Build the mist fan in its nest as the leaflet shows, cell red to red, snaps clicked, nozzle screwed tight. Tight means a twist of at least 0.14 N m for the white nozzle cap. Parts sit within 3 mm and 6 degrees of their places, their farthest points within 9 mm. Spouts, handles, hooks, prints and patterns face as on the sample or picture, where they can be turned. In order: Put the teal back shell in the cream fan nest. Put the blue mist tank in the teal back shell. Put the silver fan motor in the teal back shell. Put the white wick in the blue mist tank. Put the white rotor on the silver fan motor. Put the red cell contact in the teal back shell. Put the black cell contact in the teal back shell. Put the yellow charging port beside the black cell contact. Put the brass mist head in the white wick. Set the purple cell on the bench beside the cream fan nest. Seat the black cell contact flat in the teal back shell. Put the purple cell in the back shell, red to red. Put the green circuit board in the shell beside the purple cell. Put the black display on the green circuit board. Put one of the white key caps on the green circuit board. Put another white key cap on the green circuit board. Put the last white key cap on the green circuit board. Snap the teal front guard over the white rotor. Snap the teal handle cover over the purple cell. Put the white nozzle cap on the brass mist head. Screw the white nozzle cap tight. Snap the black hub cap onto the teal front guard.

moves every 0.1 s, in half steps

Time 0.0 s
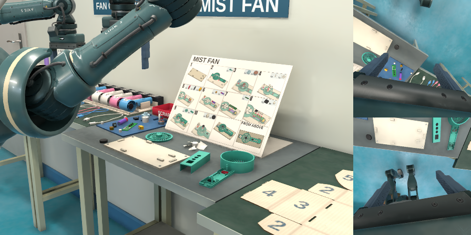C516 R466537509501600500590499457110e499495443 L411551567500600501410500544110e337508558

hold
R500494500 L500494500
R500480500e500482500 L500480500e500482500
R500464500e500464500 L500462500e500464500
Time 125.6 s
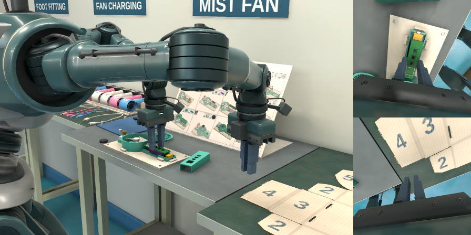C516 R541590456500600500552500415010e508517391 L484604534500600501428501430028e440523589

hold
hold
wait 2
L500496500
L500482502
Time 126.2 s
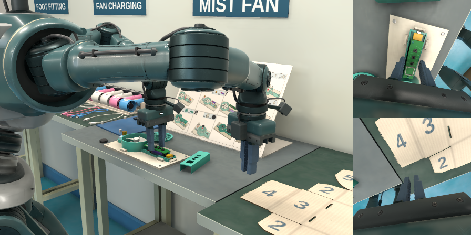C516 R541590456500600500552500415010e508517391 L484604534500600501428501430034e440523589

L498468508e492474504
L491466530500502500500
L484472559500506500494
L479480585500506500500
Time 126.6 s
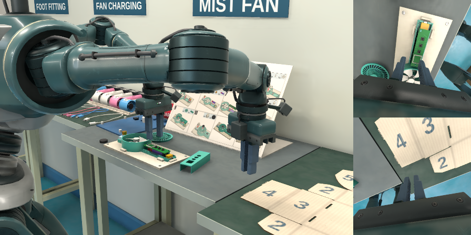C516 R541590456500600500552500415010e508518391 L481597543501600501427501432028e434518593

L473488601500508502500
L472492607500508502500
L471494605500508500500
L471496605500508500500e423494533
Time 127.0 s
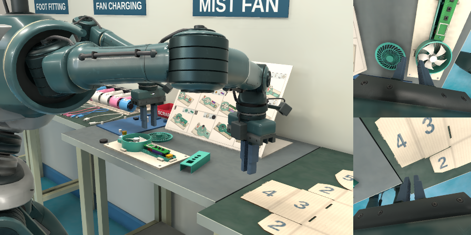C516 R541590456500600500552500415010e508518391 L476596563500600500423500436028e417518603

L472498607500508500500
L474498607500508500500
L472502607500508500500
L472502607502508500500
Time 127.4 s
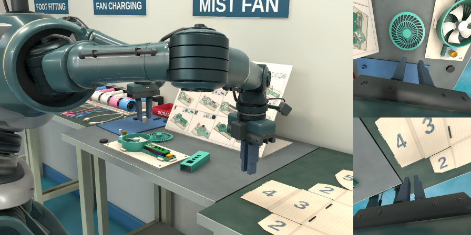C516 R541590456500600500552500415010e508518391 L469595590501600500419500441028e401518608

L472502607502508502500
L473504605500508500500e460504505
L474506607500508500500e468502503
L472510607502508500500
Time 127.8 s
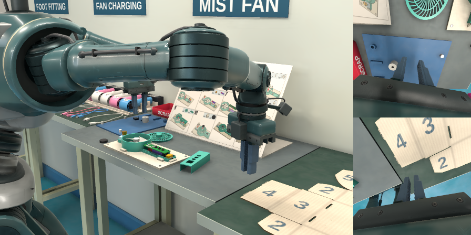C516 R541590456500600500552500415010e508517391 L464596610500600500416500445028e392520609

L473516605502508500500
L475524599500506500500
L477530591500506500500
L484534561502506500500
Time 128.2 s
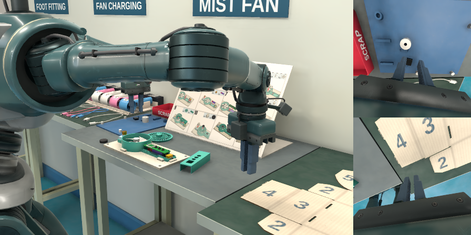C516 R541590456500600500552500415010e508517391 L458602633500600500413500450028e390523610

L493534530502504500500
L498522512
hold
hold
hold
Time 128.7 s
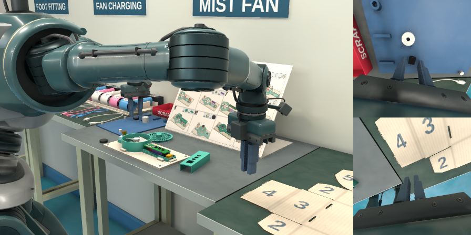C516 R541590456500600500552500415010e508517391 L457606636500600500413500451028e391525610

L500508500
L500516500500502500500
L500518500
L500512500
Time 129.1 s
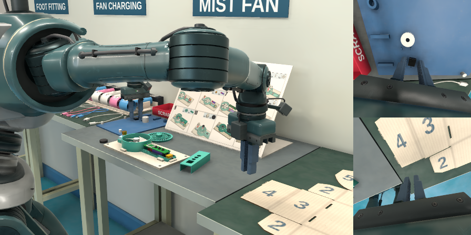C516 R541590456500600500552500415010e508517391 L457608636500600500412500452028e392526610

L500506500
hold
hold
L500500500500500500482
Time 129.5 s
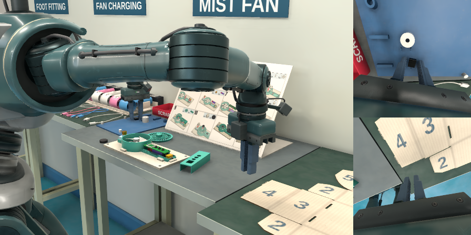C516 R541590456500600500552500415010e508517391 L457609636500600500412500452028e392527610

hold
hold
hold
hold
hold
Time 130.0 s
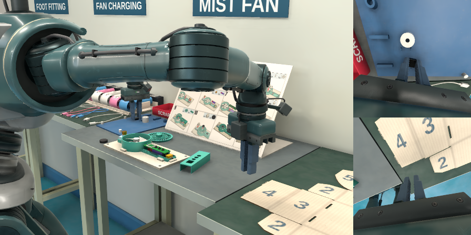C516 R541590456500600500552500415010e508517391 L457609636500600500412500452016e392527610

L500484498500498500500
L502464492
L507444472500496500500e488474500
L512436448500494500500e486470500
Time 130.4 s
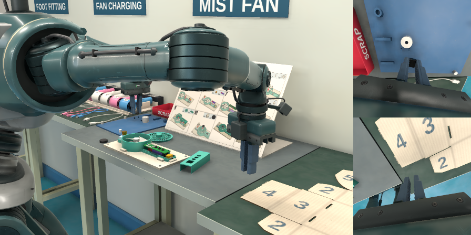C516 R541590456500600500552500415010e508517391 L458600632500600501414501450016e390524610

L517444423500492500500e486470498
L521458407500492500500
L523472399498492500500
L525482397498494500500
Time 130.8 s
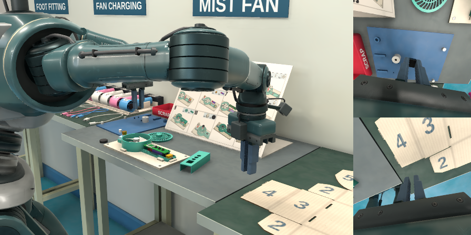C516 R541590456500600500552500415010e508517391 L463592611501600501417501445016e389519609

L525488395498494500500
L525492397500492500500
L525496395500492500500
L525500395498492500500e556488490
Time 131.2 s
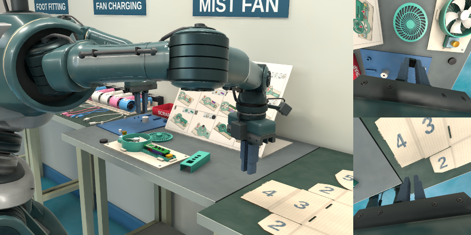C516 R541590456500600500552500415010e508517391 L468591589501600501420501441016e396517609

L525502395498492500500e558484488
L525502395500492500500
L523504395500492500500
L525506397498492500500
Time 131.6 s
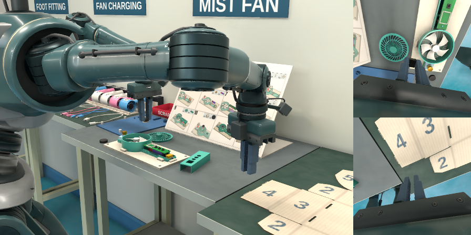C516 R541590456500600499552500415010e508517391 L473591566500600501423501436016e411515605

L525510397498492500500
L525516397500492500500
L523526403500492500500e579506457
L519534413498494500500
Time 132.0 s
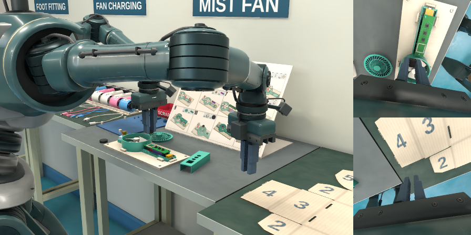C516 R541590456500600500552500415010e508517391 L478596544500600501427500432016e428516597

L514536441498496500500
L509532470500496498500
L502520490
hold
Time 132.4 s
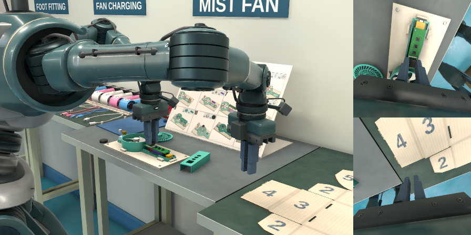C516 R541590456500600500552500415010e508517391 L480601538501600501429501430016e435520592

hold
hold
L500502502
L500504502
L500508500
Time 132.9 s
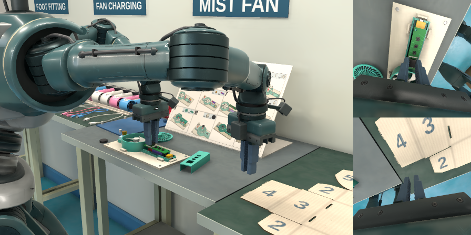C516 R541590456500600500552500415010e508517391 L480602538501600500429501430016e435520592

L500510500
L498514502
L496516502
L496518502
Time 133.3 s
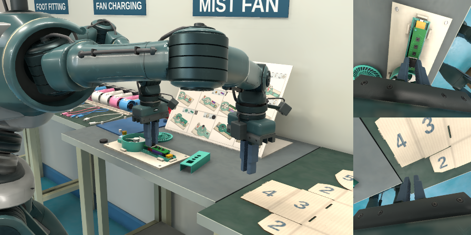C516 R541590456500600500552500415010e508517391 L480603538501600501429501430016e435520592

hold
hold
L496522504
L494528504
hold
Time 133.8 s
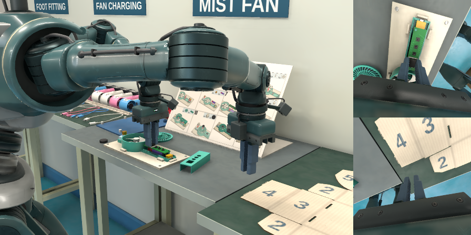C516 R541590456500600500552500415010e508517391 L480603538502600501429502430016e435521593

hold
L496514502
L498504500500500504510
L500502500500500502508
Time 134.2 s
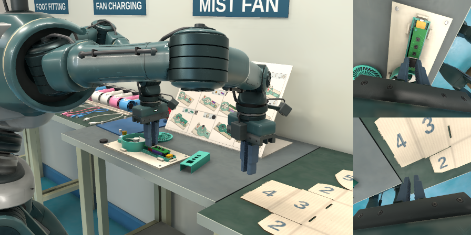C516 R541590456500600500552500415010e508517391 L480603538500600501429501430019e435521592

L500500500
hold
hold
L502498500
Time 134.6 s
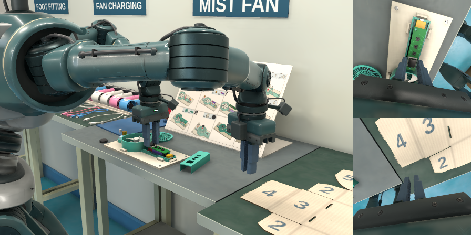C516 R541590456500600500552500415010e508517391 L480603538501600501429501430024e435521592

L500494502
L498484506
L495474516
L485472543
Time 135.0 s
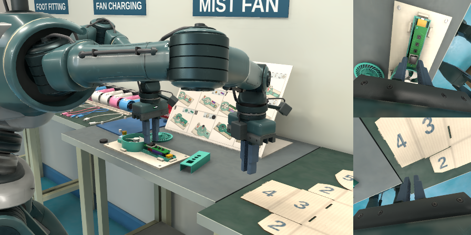C516 R541590456500600500552500415010e508517391 L479601539501600501428501430024e433519594

L474476573500500500497
L467484593e421484545
L465488599
L465492601
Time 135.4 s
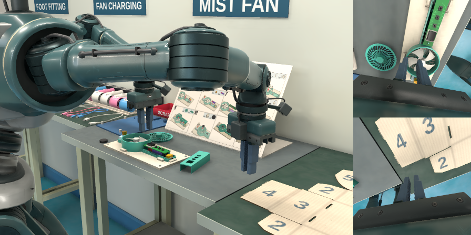C516 R541590456500600500552500415010e508517391 L473596558501600501428501430021e417516603

L465494603
L463498605
L463498603
L465498603e426504512
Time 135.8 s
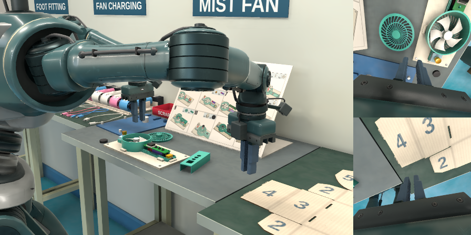C516 R541590456500600500552500415010e508517391 L465595581501600500428501430021e398518608

L467500601e438500506
L467502601
L465504603
L463504603
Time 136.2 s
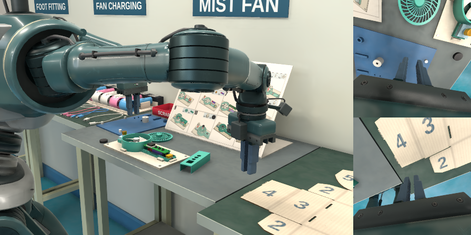C516 R541590456500600500552500415010e508518391 L458595603501600500428501430021e385519609

L463508603
L465512603
L467516601e484504499
L467524595500500500500e496502500
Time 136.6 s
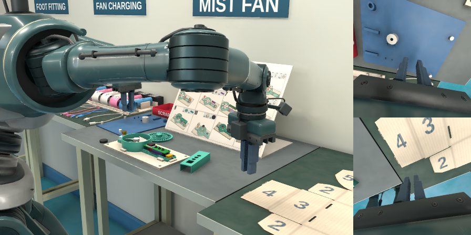C516 R541590456500600500552500415010e508518391 L450597625501600500429500430021e379521609

L471532585e506510502
L480536559
L491534532
L498518510
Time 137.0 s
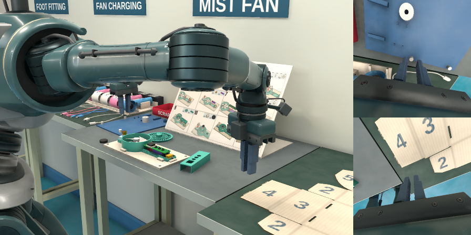C516 R541590456500600500552500415010e508517391 L445605639500600500428500430021e381523610

L500506502
hold
hold
L500510500
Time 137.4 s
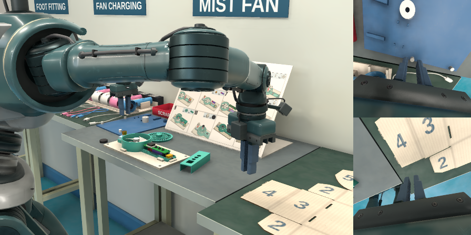C516 R541590456500600500552500415010e508517391 L445606639501600500428501430021e381524610

L500518500
L500520500
L500514500
L500508500
